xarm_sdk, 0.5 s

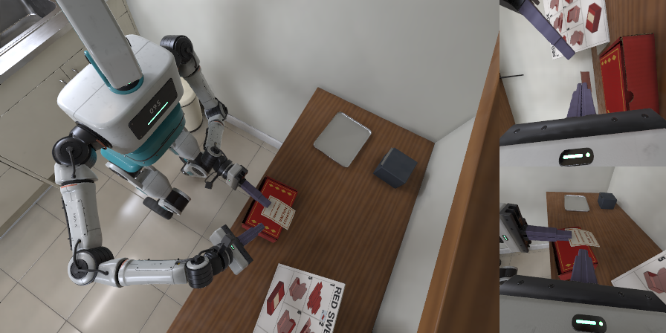R 603 -125 939, 29 77 -57, 93 -36 0, 0. L 583 -35 919, 98 -17 -10, -10 -1 -99, 0. Base. Camera 614 -281 1785, -16 36 -92, 87 50 4
right.set_servo_cartesian([603.2, -125.0, 939.5, 179.9, -55.0, 69.2])
right.set_gripper_position(0)
left.set_servo_cartesian([583.0, -34.9, 918.8, -95.8, -1.4, -99.5])
left.set_gripper_position(1)
base.move(0.0, 0.0, 0.0)

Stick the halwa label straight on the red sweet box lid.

right.set_servo_cartesian([604.3, -125.1, 938.4, 180.1, -54.9, 69.0])
right.set_gripper_position(1)
left.set_servo_cartesian([584.2, -34.9, 917.8, -95.8, -1.4, -99.5])
left.set_gripper_position(0)
base.move(-25.4, 0.0, 0.0)
